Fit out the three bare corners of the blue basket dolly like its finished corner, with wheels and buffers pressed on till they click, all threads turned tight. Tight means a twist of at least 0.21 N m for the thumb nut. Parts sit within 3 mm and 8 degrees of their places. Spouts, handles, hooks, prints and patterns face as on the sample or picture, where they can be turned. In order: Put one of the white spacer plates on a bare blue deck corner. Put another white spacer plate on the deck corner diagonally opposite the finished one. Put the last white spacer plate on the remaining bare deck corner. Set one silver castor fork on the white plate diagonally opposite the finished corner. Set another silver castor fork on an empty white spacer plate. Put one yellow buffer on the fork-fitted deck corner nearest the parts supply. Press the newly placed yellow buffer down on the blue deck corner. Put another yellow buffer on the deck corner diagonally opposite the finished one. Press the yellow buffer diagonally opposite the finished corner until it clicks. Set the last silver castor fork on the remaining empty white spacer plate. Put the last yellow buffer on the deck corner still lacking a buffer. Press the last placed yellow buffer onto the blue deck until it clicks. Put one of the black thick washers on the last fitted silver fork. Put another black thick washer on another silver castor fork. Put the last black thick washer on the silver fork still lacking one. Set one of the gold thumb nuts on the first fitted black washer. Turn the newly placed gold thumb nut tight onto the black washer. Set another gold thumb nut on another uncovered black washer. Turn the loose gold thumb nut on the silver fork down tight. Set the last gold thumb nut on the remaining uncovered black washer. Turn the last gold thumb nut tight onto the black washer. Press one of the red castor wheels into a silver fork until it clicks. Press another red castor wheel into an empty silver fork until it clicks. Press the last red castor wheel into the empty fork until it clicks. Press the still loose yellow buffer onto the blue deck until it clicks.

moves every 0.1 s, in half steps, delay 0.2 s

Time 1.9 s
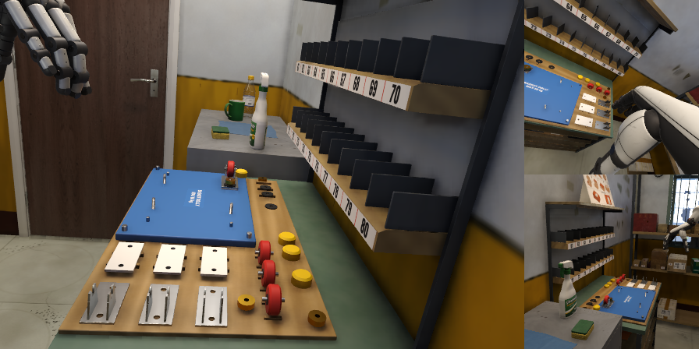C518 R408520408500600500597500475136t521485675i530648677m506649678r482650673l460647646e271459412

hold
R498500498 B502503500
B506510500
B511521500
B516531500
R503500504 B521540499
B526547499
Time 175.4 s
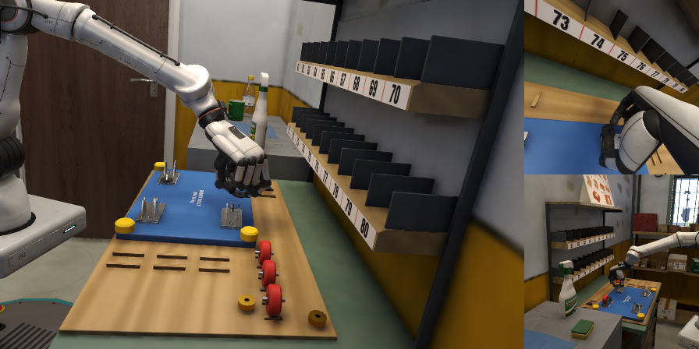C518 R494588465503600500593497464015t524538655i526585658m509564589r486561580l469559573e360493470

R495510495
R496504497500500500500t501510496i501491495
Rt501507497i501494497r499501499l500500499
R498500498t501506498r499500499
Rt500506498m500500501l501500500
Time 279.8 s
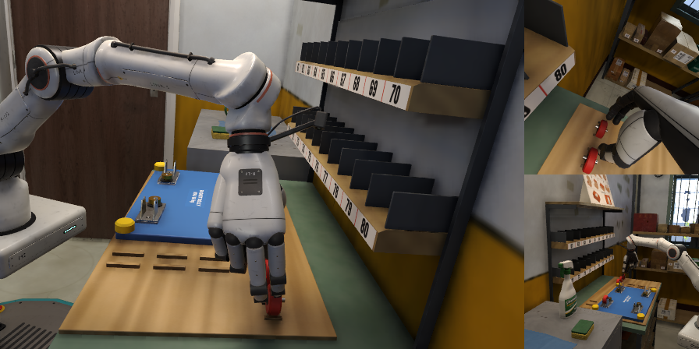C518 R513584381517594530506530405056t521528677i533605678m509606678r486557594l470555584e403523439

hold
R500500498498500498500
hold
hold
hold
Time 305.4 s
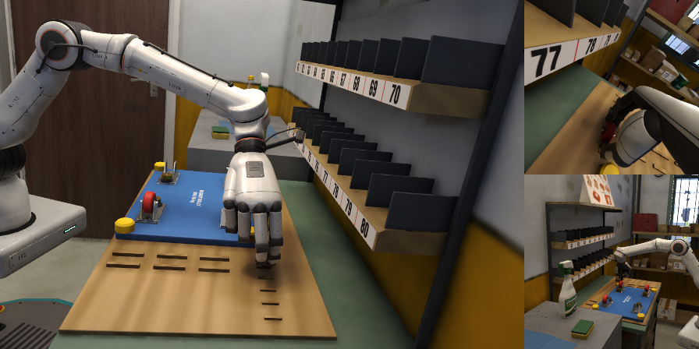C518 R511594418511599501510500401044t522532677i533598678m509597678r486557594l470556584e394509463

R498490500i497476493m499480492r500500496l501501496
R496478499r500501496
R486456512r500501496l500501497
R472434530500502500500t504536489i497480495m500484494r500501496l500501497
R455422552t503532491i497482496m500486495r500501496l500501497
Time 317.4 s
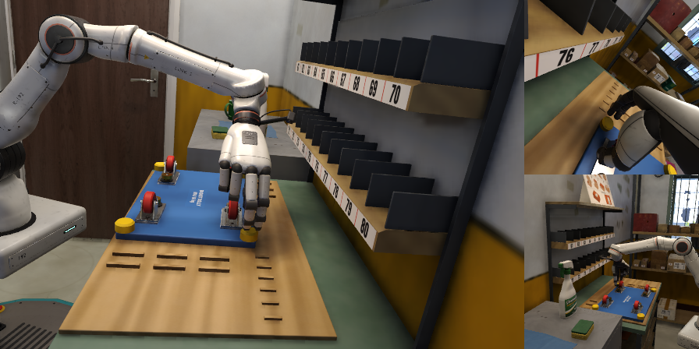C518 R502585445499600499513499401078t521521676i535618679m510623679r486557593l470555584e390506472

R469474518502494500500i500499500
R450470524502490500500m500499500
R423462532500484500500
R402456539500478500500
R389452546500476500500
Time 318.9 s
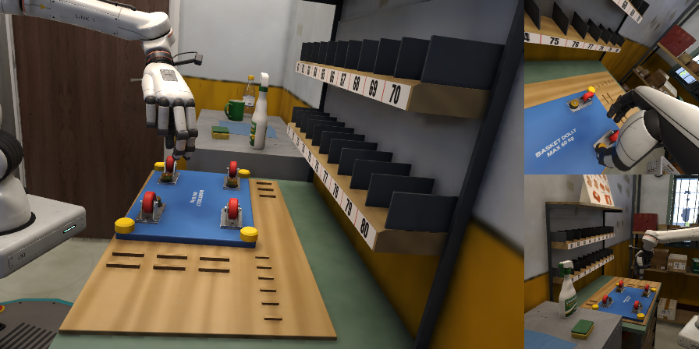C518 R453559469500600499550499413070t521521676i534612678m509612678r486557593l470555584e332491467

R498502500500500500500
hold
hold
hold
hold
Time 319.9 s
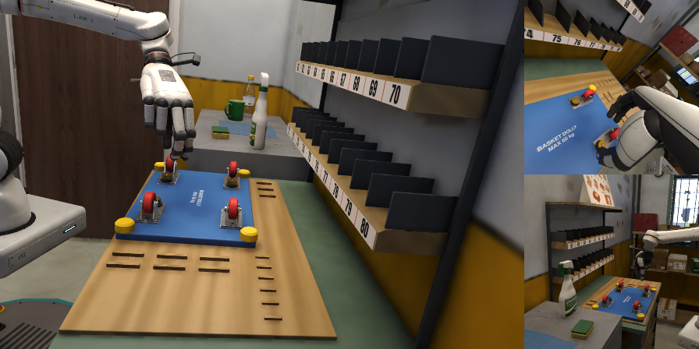C518 R452560469499600500551500414070t521521676i534612678m509612678r486557593l470555584e332491467

hold
hold
hold
hold
hold
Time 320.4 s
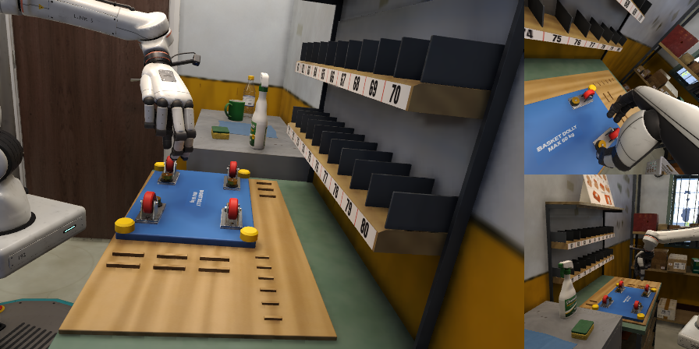C518 R452560469499600500551500414070t521521676i534612678m509612678r486557593l470555584e332491467

done
